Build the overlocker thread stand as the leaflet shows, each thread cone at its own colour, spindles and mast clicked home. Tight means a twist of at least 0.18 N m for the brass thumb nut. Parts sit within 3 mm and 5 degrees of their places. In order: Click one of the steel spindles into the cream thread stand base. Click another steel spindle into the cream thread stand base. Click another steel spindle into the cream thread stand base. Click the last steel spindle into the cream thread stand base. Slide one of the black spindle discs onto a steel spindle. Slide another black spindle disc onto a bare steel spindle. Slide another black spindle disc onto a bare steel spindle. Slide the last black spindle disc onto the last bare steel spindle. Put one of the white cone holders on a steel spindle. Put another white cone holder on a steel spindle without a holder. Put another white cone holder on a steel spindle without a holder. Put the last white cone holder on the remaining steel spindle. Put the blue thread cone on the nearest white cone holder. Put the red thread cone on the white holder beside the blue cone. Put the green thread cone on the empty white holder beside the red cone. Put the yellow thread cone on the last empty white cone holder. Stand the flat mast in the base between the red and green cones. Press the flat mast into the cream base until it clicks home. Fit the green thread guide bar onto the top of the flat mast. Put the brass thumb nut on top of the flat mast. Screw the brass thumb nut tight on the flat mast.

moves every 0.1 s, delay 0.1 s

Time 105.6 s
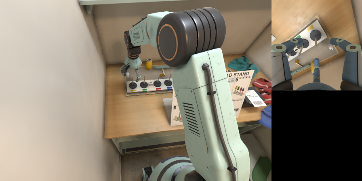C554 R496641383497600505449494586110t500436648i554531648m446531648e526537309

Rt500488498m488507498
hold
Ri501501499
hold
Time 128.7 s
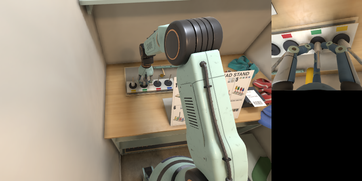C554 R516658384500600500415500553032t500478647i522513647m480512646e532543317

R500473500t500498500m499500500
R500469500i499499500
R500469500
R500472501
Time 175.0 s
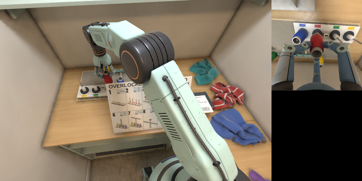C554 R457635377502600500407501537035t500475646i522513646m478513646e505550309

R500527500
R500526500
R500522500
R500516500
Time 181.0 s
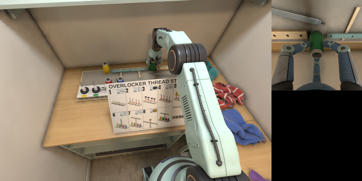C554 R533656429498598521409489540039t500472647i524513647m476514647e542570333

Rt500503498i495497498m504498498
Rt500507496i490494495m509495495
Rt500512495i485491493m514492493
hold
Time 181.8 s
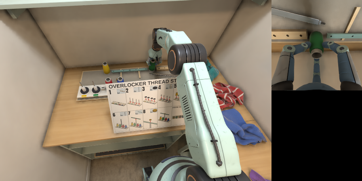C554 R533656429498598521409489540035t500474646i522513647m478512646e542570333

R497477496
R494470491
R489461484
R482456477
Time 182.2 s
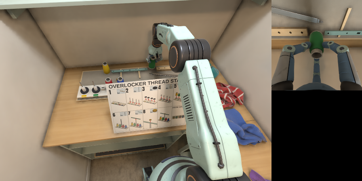C554 R531645426498598521409489540035t500474646i522513647m478512646e540559328

R475461472
R469468470
R463475470
R459481469499499499500
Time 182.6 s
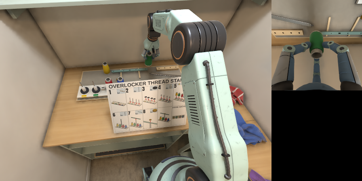C554 R519628414498598522409489540035t500474646i522513647m478512646e535543317

R456486469499496499500
R455489470499492500500
R454490470498490500500
R454490469498489500500
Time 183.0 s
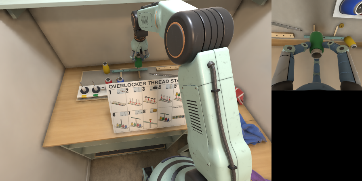C554 R500623400497598521406490533035t500474646i522513647m478512646e528535308

R455493470499488500500
R455495472499487500500
R452500477499487500500i487490493m514493494
R450504481499487500500
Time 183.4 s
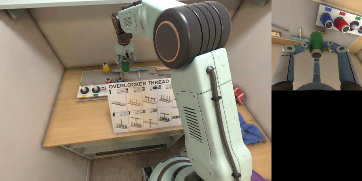C554 R479620388494598519401491515035t500474646i522513647m478512646e520533303

R448506484498487500500
R448506485498487500500
R449506485499488500500
R450506485500489501500
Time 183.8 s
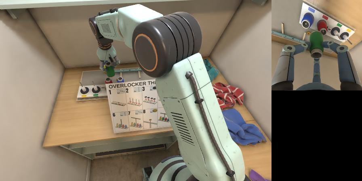C554 R456622380492599515400492495035t500474646i522512646m478513646e509540303

R456506487500491501500
R464504489499493500500
R473503492499495500500
R479503494500497501500
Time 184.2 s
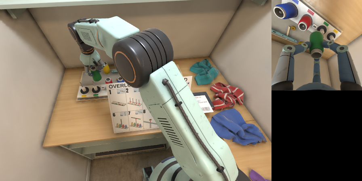C554 R438625375490599513402492483035t500474646i522512646m478513646e500548303

R489502497
R495500499500499500500
hold
R500500500
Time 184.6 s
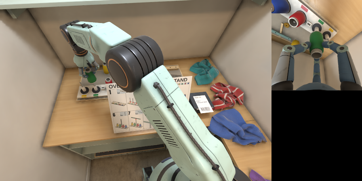C554 R433625374489599513402492481035t500474646i522512646m478513646e498550304

hold
hold
hold
R499503501
R498506501500500501500
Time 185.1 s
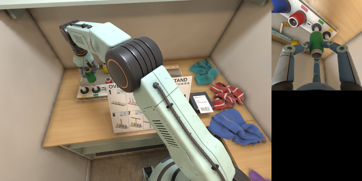C554 R433626374489599513402492481035t500474646i522512646m478513646e498550304

R498511501
R500514500
R500515500
R500514500
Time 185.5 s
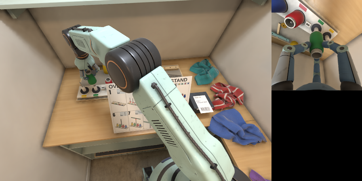C554 R433631374488599513402491481035t500474646i522512646m478513646e497551304

R500520500
R500525500
R500527500
R500525500
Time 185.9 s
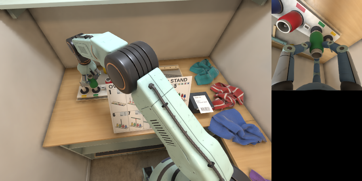C554 R433641374488599513402491481035t500474646i522512646m478513646e496554306

R500522500i486492493
R500515500
R500510500
R500505500
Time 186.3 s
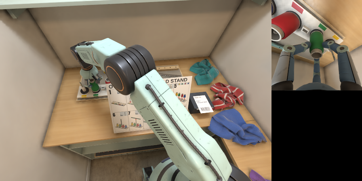C554 R433649374488599513402491480035t500474646i522512646m478513646e495557307

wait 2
Rt500505498i493495497m507496497
Rt500501500i499500500m501500500
R500499500t500498500i502501500m498501500
R500497500t500496500i503502500m496502500
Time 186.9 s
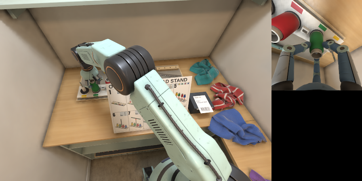C554 R433649374488599513402491480037t500473646i523513647m477513646e495557307

R500491500t500493500i506504500m494503500
R500484500t500495500m495503500
R500477500
R500474500
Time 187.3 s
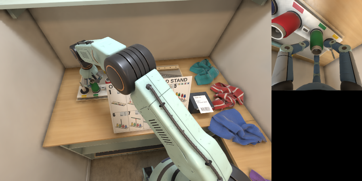C554 R433644374488599513402491481050t500466646i529517647m472516646e496555306

R500478500
R500485500
R500493500
R500498500
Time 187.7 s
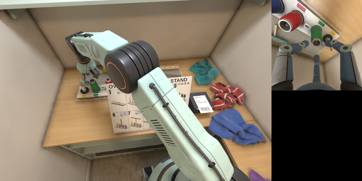C554 R433636374488598513402491481051t500466646i530517647m471517646e497552305

hold
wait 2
B500504500
B500511500
B500519500
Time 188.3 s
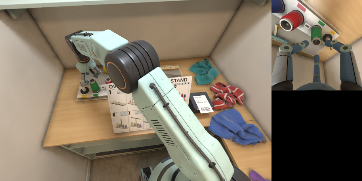C554 R432635374488598513402491481051t500466646i530517647m471517646e495552305

B500525500
B500529500
B500532501
B500532501
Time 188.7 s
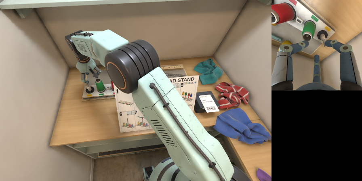C554 R433636374488599513402491481051t500466646i530517647m471517646e495552305

B500530500
B500526500
B500520500
R501499500 B500513500
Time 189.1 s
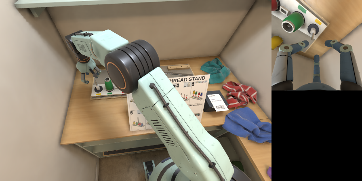C554 R433636374489599513402491481051t500466646i530517647m471517646e497552305

B500506500
hold
hold
hold
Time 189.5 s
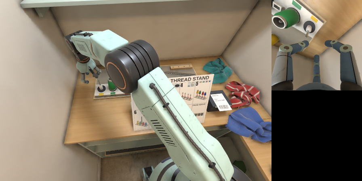C554 R433635374489599513402491481051t500466646i530517647m471517646e497552305

hold
hold
R504501506500501500500
R510502513501502501500
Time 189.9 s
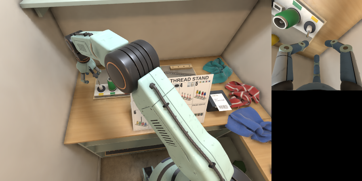C554 R433635375488599513402491481051t500466646i530517647m471517646e497553306

R516503520502503501500
R521504526502504501500
R524505531503505502500
R527506536504506502500
